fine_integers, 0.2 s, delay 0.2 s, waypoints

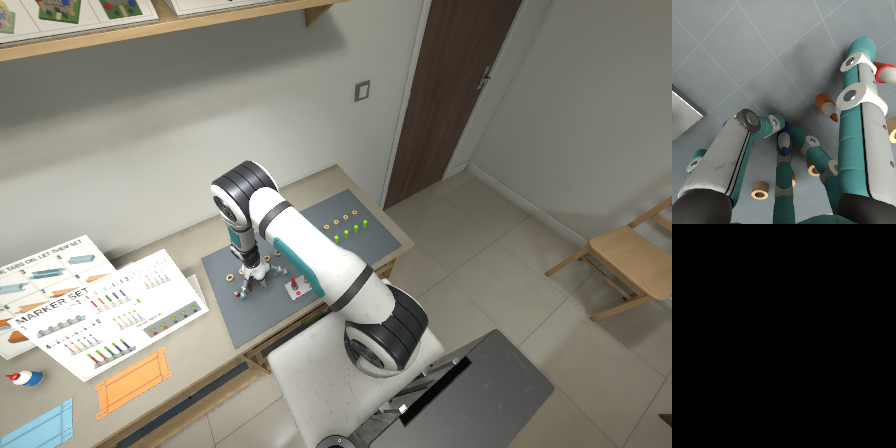R 542 160 29, 0 0 -100, 100 0 0, 9, tips 0 -13 145, 97 -32 142, 7 10 146, -8 10 146, -100 -33 139. Base. Camera 6 148 1000, 50 -33 -80, -55 -84 0
54168,15955,2923,-22192,-22195,42,912,0,-1260,14538,9692,-3159,14192,719,997,14577,-751,1034,14583,-10042,-3274,13910,0,0,0

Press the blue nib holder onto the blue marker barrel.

53250,11227,8329,-22164,-22271,97,0,0,879,13095,9955,-3271,13953,-460,-640,13247,387,-541,13303,-9260,-3047,14356,25,-53,-4
